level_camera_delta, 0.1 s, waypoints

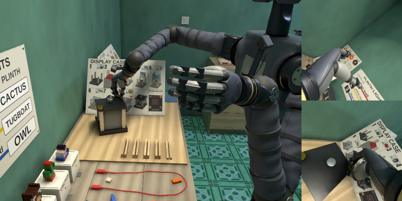R -142 456 1102, 0 100 0, -70 0 71, 18, tips 14 30 124, 24 62 125, 7 63 125, -9 40 61, -21 40 56. L 48 127 419, -99 -14 9, 6 21 97, 96, tips 15 12 123, 21 -106 124, 4 -106 125, -13 -107 122, -28 -104 102. Base. Camera 608, 1 40 92, 100 -3 0

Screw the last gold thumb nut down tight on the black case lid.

R499500500500518500485t503519494i498492498m499490496r500500497l500501499 L499500499 B500500500
